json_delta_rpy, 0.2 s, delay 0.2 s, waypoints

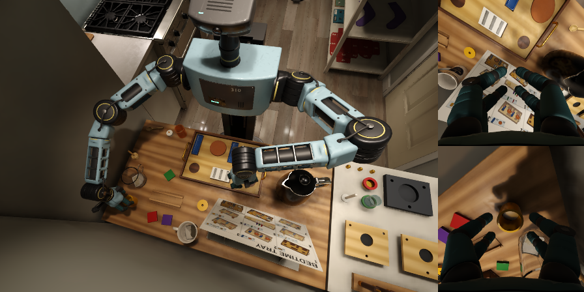R 562 -421 81, 0 0 -100, -50 -86 0, 57, tips 19 -37 131, 19 37 131, -19 37 131, -19 -36 131. L 384 116 280, 0 0 -100, -50 87 0, 13, tips 19 15 131, 19 -14 131, -19 -14 131, -19 14 131. Base. Camera 563 141 1035, -36 -18 -92, -25 96 -9

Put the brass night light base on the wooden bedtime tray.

{"right": {"position": {"x": -1.6, "y": 2.0, "z": -18.1}, "grip": 0.41, "thumb": {"thumb_x": 0.0, "thumb_y": 3.0, "thumb_z": 0.0}, "index": {"index_x": 0.0, "index_y": -5.0, "index_z": 0.0}, "middle": {"middle_x": 0.0, "middle_y": -5.0, "middle_z": 0.0}, "ring": {"ring_x": 0.0, "ring_y": 5.0, "ring_z": 0.0}}, "left": {"position": {"x": 0.0, "y": 0.4, "z": -0.1}, "rotation": {"roll": 0.0, "pitch": -0.1, "yaw": 0.5}, "grip": 0.12, "thumb": {"thumb_x": 0.0, "thumb_y": -0.6, "thumb_z": 0.0}, "index": {"index_x": 0.0, "index_y": -0.8, "index_z": 0.1}, "middle": {"middle_x": 0.0, "middle_y": -0.1, "middle_z": 0.1}, "ring": {"ring_x": 0.0, "ring_y": -0.5, "ring_z": 0.2}}, "base": {"forward": 0.1, "left": 0.1, "turn_left": 0.0}}
